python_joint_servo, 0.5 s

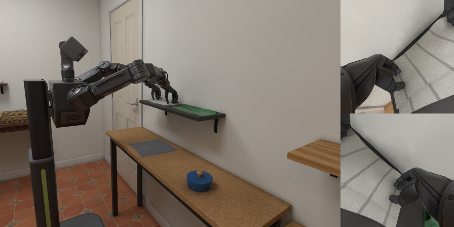R joints 125 34 -120 86 90 -59 53, 630 -174 324, 0 0 -100, 100 -1 0, 23, tips 13 22 104, 17 58 105, 3 58 105, -11 58 102, -23 60 92. L joints 122 11 -117 75 92 -62 64, 631 13 324, 0 0 -100, -100 1 0, 24, tips 13 -22 104, 18 -58 105, 4 -58 105, -11 -58 102, -24 -60 92. Torso joints 735. Base. Camera -125 -1242 519, 57 80 -20, 82 -57 3
right.servo_j([2.180, 0.601, -2.097, 1.504, 1.568, -1.024, 0.918])
right.gripper.move(0.023)
right.move_thumb(0.013, 0.022, 0.104)
right.move_index(0.017, 0.058, 0.105)
right.move_middle(0.003, 0.058, 0.105)
right.move_ring(-0.011, 0.058, 0.102)
right.move_little(-0.023, 0.060, 0.092)
left.servo_j([2.126, 0.197, -2.036, 1.301, 1.609, -1.078, 1.110])
left.gripper.move(0.024)
left.move_thumb(0.013, -0.022, 0.104)
left.move_index(0.018, -0.058, 0.105)
left.move_middle(0.004, -0.058, 0.105)
left.move_ring(-0.011, -0.058, 0.102)
left.move_little(-0.024, -0.060, 0.092)
torso.move(0.735)
base.move(0.000, 0.000, 0.000)

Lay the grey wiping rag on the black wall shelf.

right.servo_j([2.235, 0.629, -2.074, 1.543, 1.594, -1.079, 0.911])
right.gripper.move(0.053)
right.move_thumb(0.013, 0.007, 0.104)
right.move_index(0.017, 0.071, 0.105)
right.move_middle(0.003, 0.072, 0.105)
right.move_ring(-0.011, 0.071, 0.102)
right.move_little(-0.023, 0.072, 0.092)
left.servo_j([2.192, 0.207, -2.027, 1.338, 1.655, -1.112, 1.110])
left.gripper.move(0.051)
left.move_thumb(0.012, -0.008, 0.104)
left.move_index(0.018, -0.071, 0.105)
left.move_middle(0.003, -0.071, 0.105)
left.move_ring(-0.011, -0.071, 0.102)
left.move_little(-0.024, -0.073, 0.092)
